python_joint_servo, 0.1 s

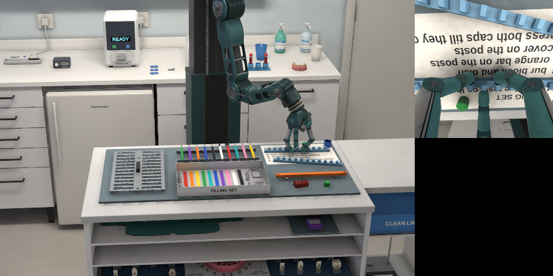R joints -21 8 108 16 -79 157, 440 170 28, 0 0 -100, -70 -72 0, 33, tips 0 -26 153, 23 13 152, -19 11 155. Torso joints 742. Base. Camera 2624 -856 1139, -87 26 -41, 29 96 0
arm.servo_j([-0.367, 0.140, 1.876, 0.276, -1.377, 2.748])
arm.gripper.move(0.033)
arm.move_thumb(0.000, -0.026, 0.153)
arm.move_index(0.023, 0.013, 0.152)
arm.move_middle(-0.019, 0.011, 0.155)
torso.move(0.742)
base.move(0.000, 0.000, 0.000)

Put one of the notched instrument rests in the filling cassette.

arm.gripper.move(0.024)
arm.move_thumb(0.000, -0.025, 0.152)
arm.move_index(0.022, 0.012, 0.152)
arm.move_middle(-0.008, 0.005, 0.153)
